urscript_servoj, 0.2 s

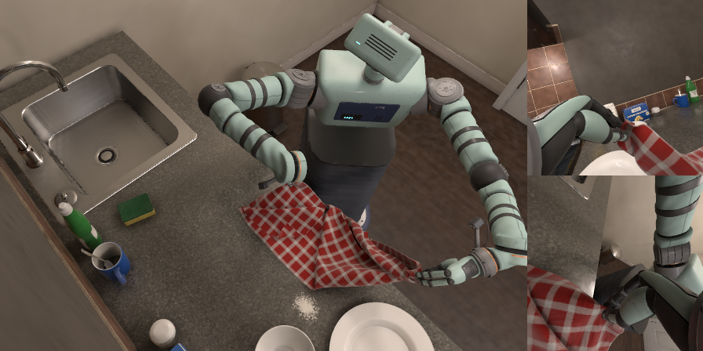R joints 121 82 -91 110 -87 129 -5, 405 -241 105, 12 21 -97, -98 -13 -15, 0, tips 12 28 105, 18 38 104, 5 39 106. L joints 98 37 -29 44 132 -75 4, 709 57 231, -5 -72 -69, -68 53 -51, 0, tips 12 -32 106, 18 -44 106, 4 -43 108. Torso joints 156. Camera 1025 -306 1159, -51 -1 -86, -5 100 2
servoj([2.1116, 1.4367, -1.5838, 1.9127, -1.5155, 2.2558, -0.0911]) # right
rq_move(255) # right
set_thumb([0.012, 0.028, 0.105]) # right
set_index([0.018, 0.038, 0.104]) # right
set_middle([0.005, 0.039, 0.106]) # right
servoj([1.7024, 0.6438, -0.4982, 0.7649, 2.3000, -1.3121, 0.0767]) # left
rq_move(255) # left
set_thumb([0.012, -0.032, 0.106]) # left
set_index([0.018, -0.044, 0.106]) # left
set_middle([0.004, -0.043, 0.108]) # left
set_torso([0.156])

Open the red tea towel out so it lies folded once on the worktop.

servoj([2.1710, 1.5791, -1.5074, 1.9519, -1.4523, 2.2909, -0.0628]) # right
set_thumb([0.014, 0.044, 0.100]) # right
set_index([0.017, 0.031, 0.101]) # right
set_middle([0.004, 0.033, 0.103]) # right
servoj([1.7099, 0.6959, -0.5409, 0.8924, 2.2663, -1.2879, 0.2512]) # left
rq_move(254) # left
set_thumb([0.014, -0.053, 0.099]) # left
set_index([0.017, -0.034, 0.102]) # left
set_middle([0.004, -0.033, 0.103]) # left
